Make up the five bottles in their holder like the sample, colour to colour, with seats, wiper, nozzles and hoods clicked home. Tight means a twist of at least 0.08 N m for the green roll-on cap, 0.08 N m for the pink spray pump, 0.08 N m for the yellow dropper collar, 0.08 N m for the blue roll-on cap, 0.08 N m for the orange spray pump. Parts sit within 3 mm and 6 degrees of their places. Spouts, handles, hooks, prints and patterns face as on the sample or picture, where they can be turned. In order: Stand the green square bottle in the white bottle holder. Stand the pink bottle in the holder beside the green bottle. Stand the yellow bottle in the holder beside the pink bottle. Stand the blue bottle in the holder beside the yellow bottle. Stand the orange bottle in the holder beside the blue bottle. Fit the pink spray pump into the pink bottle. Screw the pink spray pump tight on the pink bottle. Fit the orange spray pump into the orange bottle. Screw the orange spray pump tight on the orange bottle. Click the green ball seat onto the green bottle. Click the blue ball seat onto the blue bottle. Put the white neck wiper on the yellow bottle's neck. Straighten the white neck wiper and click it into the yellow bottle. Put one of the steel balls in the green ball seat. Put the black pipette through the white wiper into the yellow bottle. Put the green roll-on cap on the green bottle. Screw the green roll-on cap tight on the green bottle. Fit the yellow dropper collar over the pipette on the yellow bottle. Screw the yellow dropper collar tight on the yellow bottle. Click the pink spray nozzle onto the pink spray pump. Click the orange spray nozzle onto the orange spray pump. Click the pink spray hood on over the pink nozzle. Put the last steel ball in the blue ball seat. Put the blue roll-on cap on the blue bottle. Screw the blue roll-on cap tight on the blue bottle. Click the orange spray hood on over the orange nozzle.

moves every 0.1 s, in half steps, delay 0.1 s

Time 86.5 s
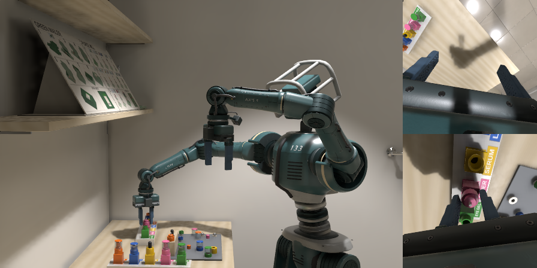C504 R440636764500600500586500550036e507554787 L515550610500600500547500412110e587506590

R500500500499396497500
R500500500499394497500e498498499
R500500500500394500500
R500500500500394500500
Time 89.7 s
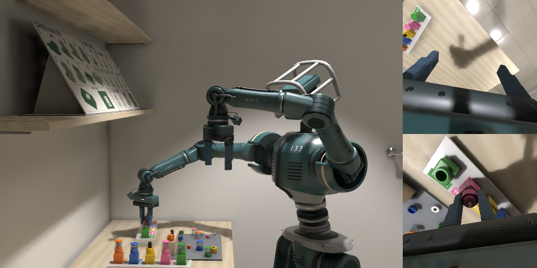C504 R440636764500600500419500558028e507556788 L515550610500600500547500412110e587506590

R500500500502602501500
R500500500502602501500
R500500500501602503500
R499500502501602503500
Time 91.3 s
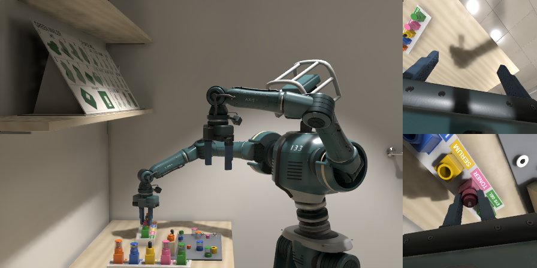C504 R440637764500600500590500456028e506554787 L515550610500600500547500412110e587506590

R500500500500552500500
R500500500500546500500
R500500500499538502500
R500500500500524500500
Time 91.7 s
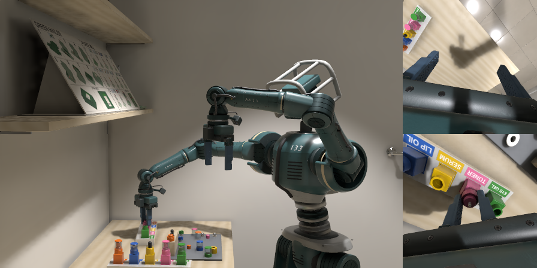C504 R440637764500600500568500427028e506554787 L515550610500600500547500412110e587506590

hold
hold
R500500500500500500510
hold
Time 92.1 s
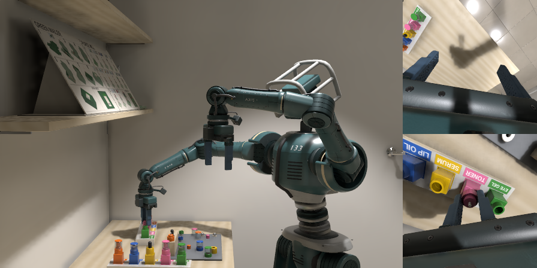C504 R440637764500600500563500423028e506554787 L515550610500600500547500412110e587506590

hold
hold
R500496500
R498470499
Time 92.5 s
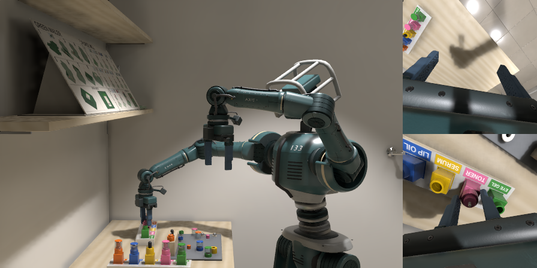C504 R440637764500600500563500423038e506554787 L515550610500600500547500412110e587506590

R502444494
R518440470500490500500e512474513
R532450444500474500500
R535470434500458500500
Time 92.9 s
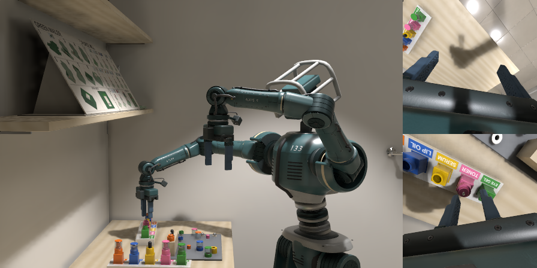C504 R443626759500600500568500427038e508550789 L515550610500600500547500412110e587506590

R534486438500446500500
R533494440501440498500
R533496440501438498500
R533500440498438499500
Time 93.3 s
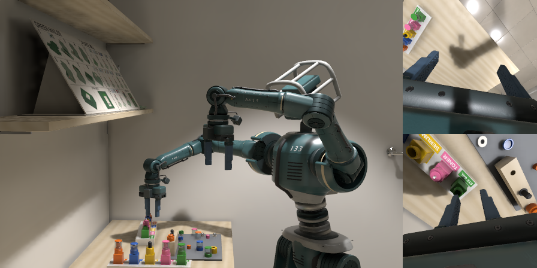C504 R450622746500600501592500460038e509548790 L515550610500600500547500412110e587506590

R533500440498438499500
R531500439501438498500
R531500439501438498500e486488480
R533500440498438499500
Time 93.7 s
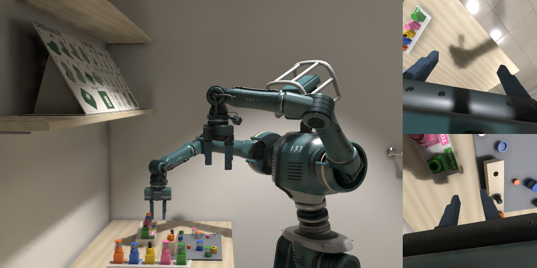C504 R458623733500600501600500506038e507548787 L515550610500600500547500412110e587506590

R533500442498440499500
R533502442500440500500
R533504442500442500500
R534506438501450498500
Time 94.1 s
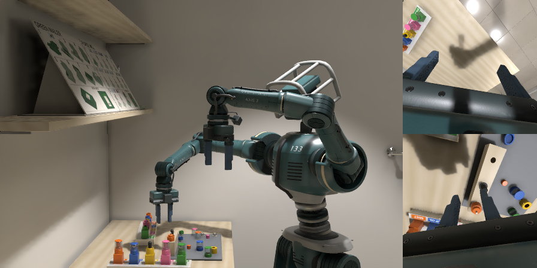C504 R465623720499600500586500550038e504547782 L515550610500600500547500412110e587506590

R533508440501460498500
R524514453498478499500
R515520471e489500479
R507514488500500500500
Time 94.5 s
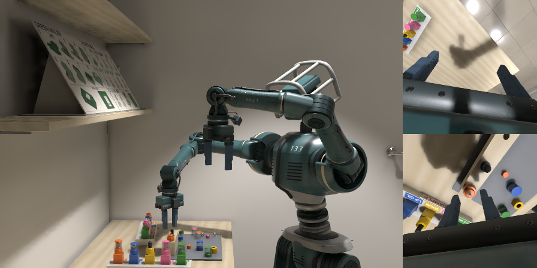C504 R471625709500600500572500570038e499547775 L515550610500600500547500412110e587506590

hold
hold
hold
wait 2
R500518500
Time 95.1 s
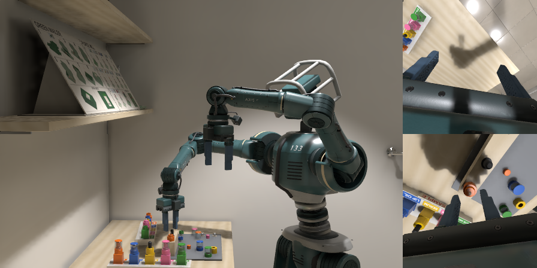C504 R472626708500600500572500570038e499546773 L515550610500600500547500412110e587506590

R502536501
R502540501
R500534500
R501526498
